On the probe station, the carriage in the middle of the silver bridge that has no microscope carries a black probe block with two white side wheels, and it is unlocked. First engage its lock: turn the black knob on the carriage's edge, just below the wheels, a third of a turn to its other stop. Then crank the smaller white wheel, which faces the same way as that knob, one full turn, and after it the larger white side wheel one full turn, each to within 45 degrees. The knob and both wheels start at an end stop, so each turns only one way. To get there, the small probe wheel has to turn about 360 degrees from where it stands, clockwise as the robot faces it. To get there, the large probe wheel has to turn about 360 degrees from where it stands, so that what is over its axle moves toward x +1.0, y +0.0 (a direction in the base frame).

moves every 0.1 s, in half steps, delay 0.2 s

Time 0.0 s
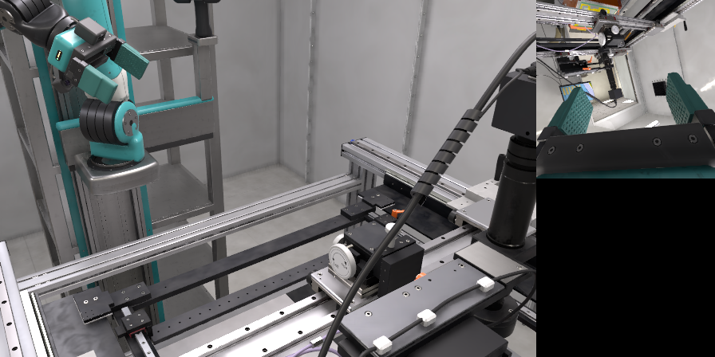C527 R442554441581557484526490596094e402511512

hold
R510508497495502498500
R525518492489506496500
R547534486473508500500
R566554479448504507500
R576566478428494522500
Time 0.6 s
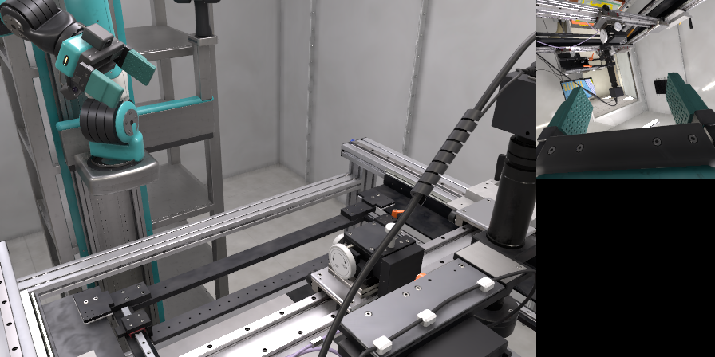C527 R447558439581554476529500596094e403511516

R576566478415482539500
R571560481411474550500
R565556482413472554500
R562554481414470557500
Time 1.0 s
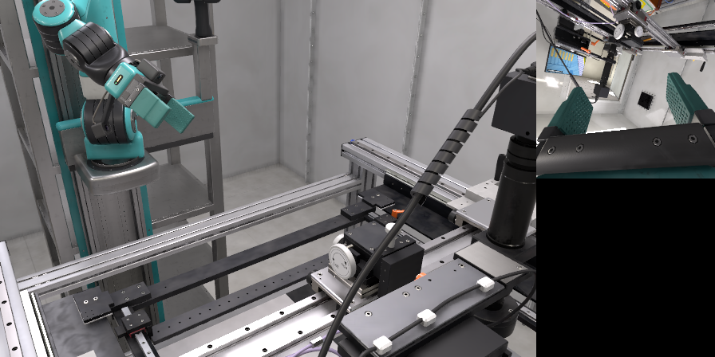C527 R464572434573551454510559580094e404511519

R559550485416468561500
R559550485418468564500
R558550483417468567500
R557548484420470568500
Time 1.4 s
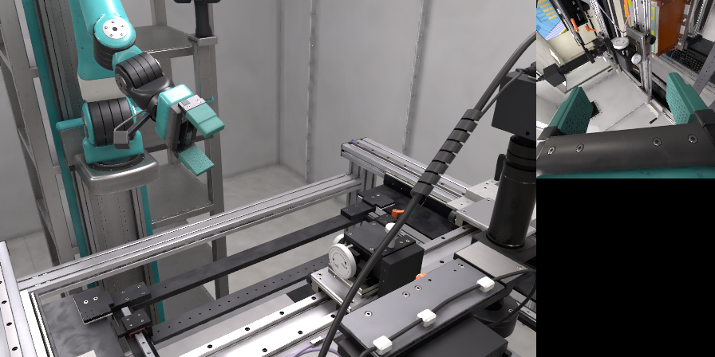C527 R477583430564547439461588528094e409512510

R557548484420472568500
R558550483421474567500
R560554482420474568500
R555548485428478557500
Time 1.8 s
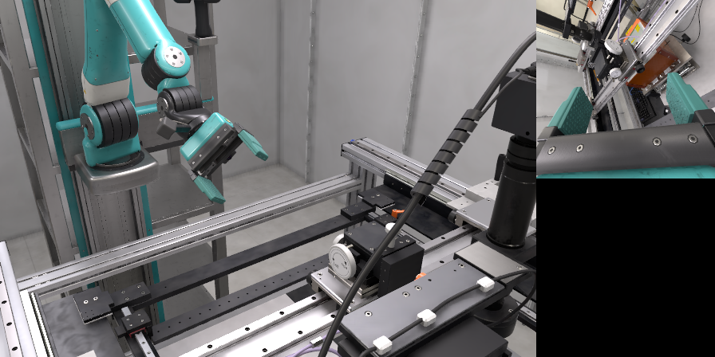C527 R489594426557537426423555468094e426516499

R547544486440482545500
R535534490457488530500
R522522494474494515500
R510508497489498505500
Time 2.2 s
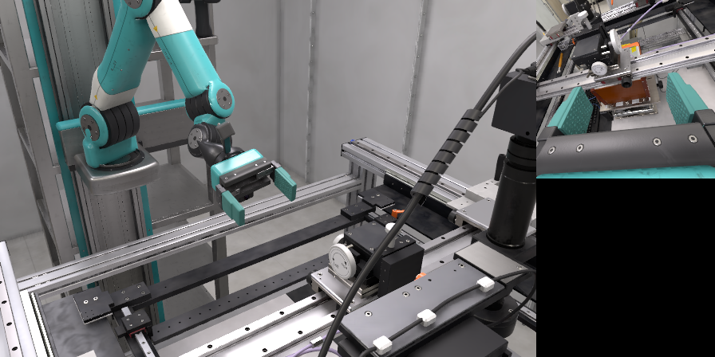C527 R500604423557522421418505443094e446527491

R504502498
R500500500500500500500
hold
hold
R503510496499500503500
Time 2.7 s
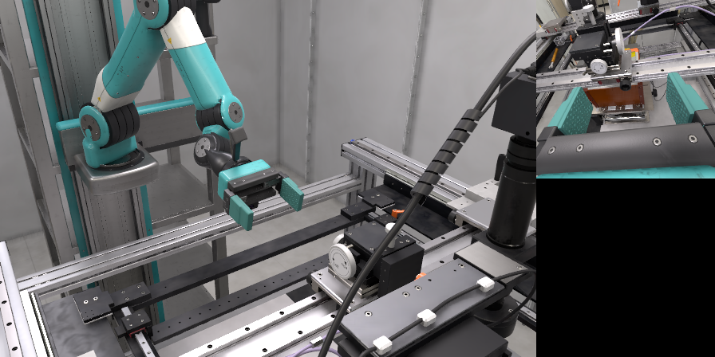C527 R501605423557519420419500442094e449529491

R509526491495500507467
R521546483486498516500
R532562474473498527462
R540570463463498534500
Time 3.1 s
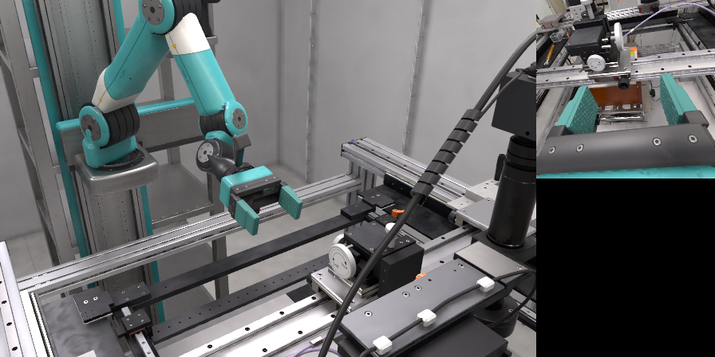C527 R503610421557519420419492441061e455534488

R548574457455498535500
R542556458457498525500
R534536461468500511500
R525516468482502500500
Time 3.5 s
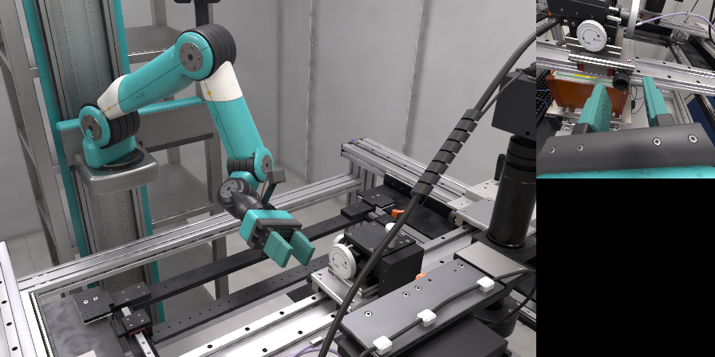C527 R512625412555507417426456448041e471557481

R517504476496502491500
R508498485504500489500
R505500488506500490480
R504498494
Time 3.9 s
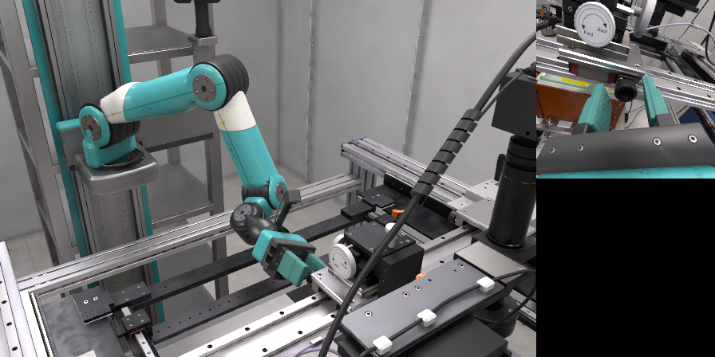C527 R516627407554500416424456452041e474565477

hold
hold
hold
R500498500500500500494
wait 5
R500496500
hold
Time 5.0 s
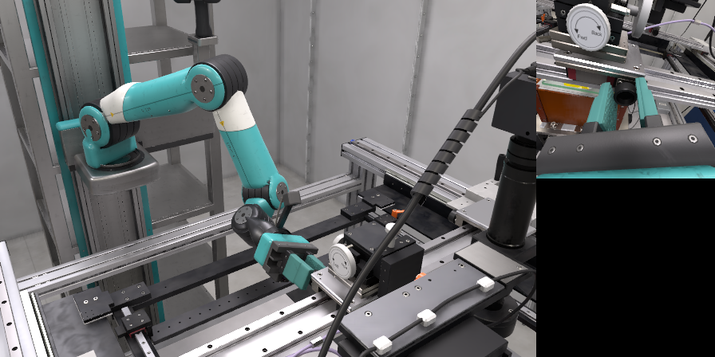C527 R517627406554500416423459451027e473565477

hold
R500496500510500484500
R500496500523500464500
R500496500536500442500
R500496500547500424500
R499496498552500415500
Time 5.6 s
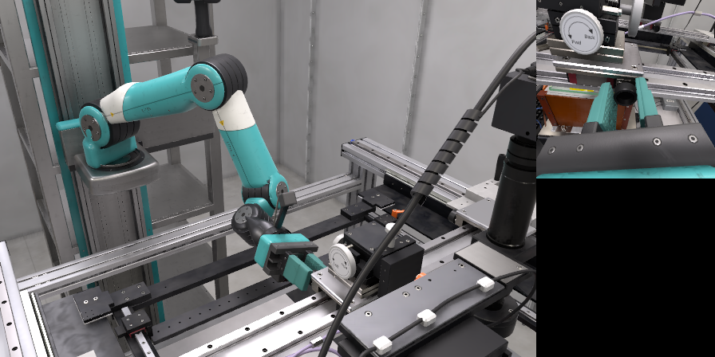C527 R517627406554500416418480447027e473564477

R499496498553500412500
R499496498552500415500
R499496498554500414500
R499496498554500414500
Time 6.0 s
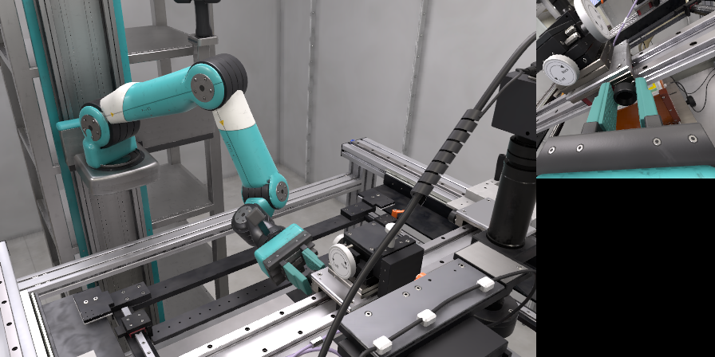C527 R517627406554500416428551454027e473564477

R499498498553500417500
R499498498546500426500
R499498498540500436500
R499498498530500452500
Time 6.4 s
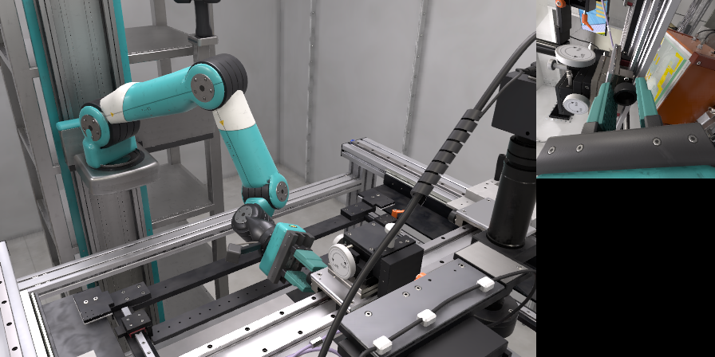C527 R517627406554500416476596485027e473564477

R499498498523500464500
R499498498514500478500
R499498498508500485500
R499498498505500491500
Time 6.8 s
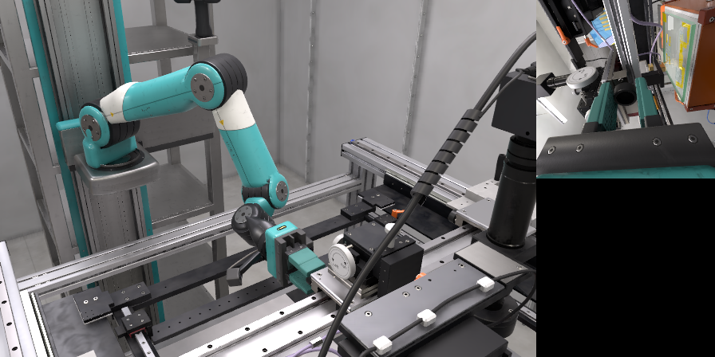C527 R517627406554500416509599506027e473564477

hold
hold
R500498500500500500515
R500498500500500500514
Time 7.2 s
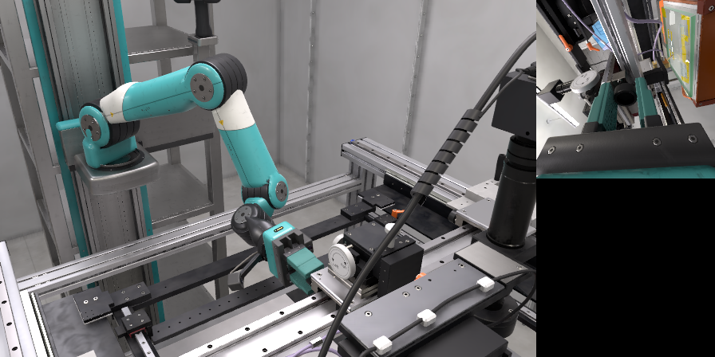C527 R517627406554500416514599509026e473564477

hold
R500504500500500500500
R499502503495500507500
R495502507485500523500
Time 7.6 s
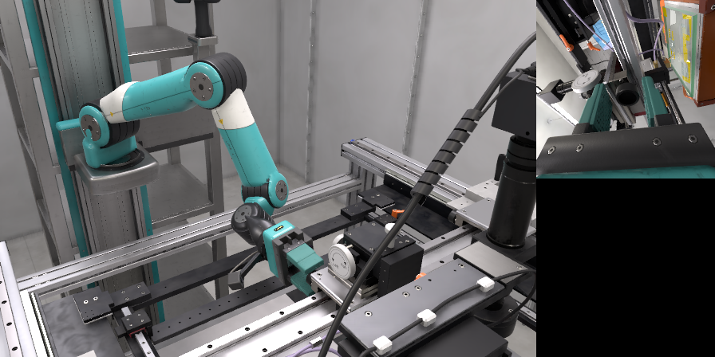C527 R517626406554500416514599509040e473564477

R492498515473500544500
R493494521462498568500
R496488524453498583503
R502484523449498587500
